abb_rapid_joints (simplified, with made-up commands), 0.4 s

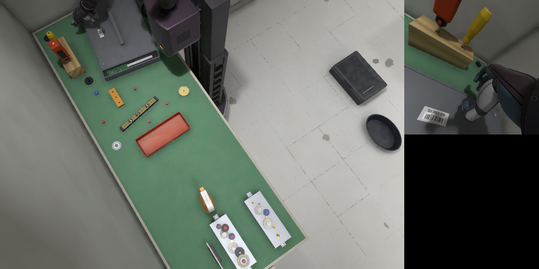R joints 73 103 -101 135 32 -54 78, 334 -381 937, 0 0 -100, 92 -38 0, 31, tips 12 9 91, 13 69 92, 5 37 62, -8 34 55, -18 33 50. Torso joints 704. Base. Camera 350 674 2234, -14 -21 -97, -83 56 0
MoveAbsJ [72.7,102.6,-101.0,135.0,32.3,-53.7,78.3], v10, fine, tool0;
g_MoveTo 31.3;
Set_thumb [12.5,9.0,91.2];
Set_index [12.7,69.2,91.6];
Set_middle [5.1,36.7,62.4];
Set_ring [-8.4,34.2,55.0];
Set_little [-18.1,32.6,50.0];
Set_torso [703.9];
Set_base [0.0,0.0,0.0];

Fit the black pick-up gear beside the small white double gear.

MoveAbsJ [72.6,94.3,-96.0,117.4,44.0,-46.6,64.9], v200, fine, tool0;
g_MoveTo 13.7;
Set_thumb [14.1,24.5,88.2];
Set_index [15.4,53.4,88.1];
Set_middle [5.1,36.5,59.9];
Set_ring [-8.4,34.2,52.8];
Set_little [-18.1,33.6,47.6];
Set_base [0.1,-0.2,0.0];
